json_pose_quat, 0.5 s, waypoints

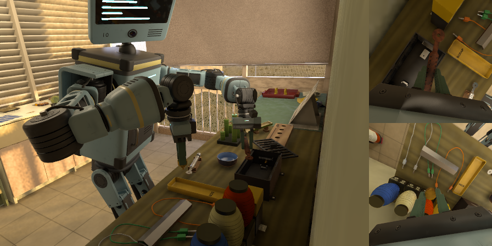R 375 -342 289, 0 0 -100, -45 90 0, 26. L 540 5 183, 5 -31 -95, -99 -15 -1, 21. Base. Camera 591 -940 609, -30 90 -32, 95 30 -6
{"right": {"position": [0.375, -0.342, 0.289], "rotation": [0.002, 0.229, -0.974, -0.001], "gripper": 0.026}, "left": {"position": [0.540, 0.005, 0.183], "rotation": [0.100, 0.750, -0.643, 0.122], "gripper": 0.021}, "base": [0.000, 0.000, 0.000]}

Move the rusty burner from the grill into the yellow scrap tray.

{"right": {"position": [0.374, -0.342, 0.289], "gripper": 0.000}, "left": {"position": [0.449, -0.051, 0.182], "rotation": [0.062, 0.904, -0.398, 0.142], "gripper": 0.000}}
